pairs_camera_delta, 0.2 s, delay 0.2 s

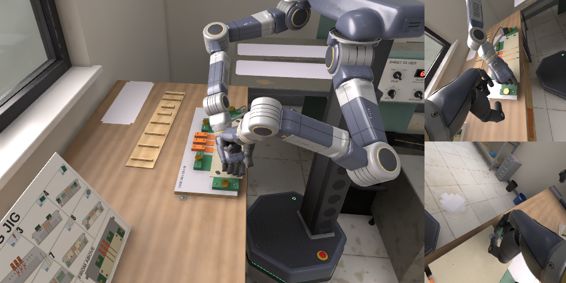R 74 105 1087, 0 80 60, 42 55 -72, 3, tips 18 33 107, 19 58 108, 7 44 68, -10 41 60, -21 40 55. L 79 47 911, -1 80 60, 41 55 -73, 25, tips 16 -19 107, 16 -74 108, 6 -44 74, -10 -40 66, -21 -39 59. Base. Camera 1578, 1 -80 -60

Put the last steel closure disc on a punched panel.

R: position x=-2 y=+5 z=+6 grip=-3 thumb thumb_x=+0 thumb_y=+2 thumb_z=-2 index index_x=+1 index_y=-4 index_z=-2 middle middle_x=+0 middle_y=+0 middle_z=+0 ring ring_x=+0 ring_y=+0 ring_z=+0 little little_x=+0 little_y=+0 little_z=+0 | L: position x=+0 y=+0 z=+0 thumb thumb_x=+0 thumb_y=+0 thumb_z=+0 index index_x=+0 index_y=+0 index_z=-1 middle middle_x=+0 middle_y=+0 middle_z=+0 ring ring_x=+0 ring_y=+0 ring_z=+0 little little_x=+1 little_y=+0 little_z=-1
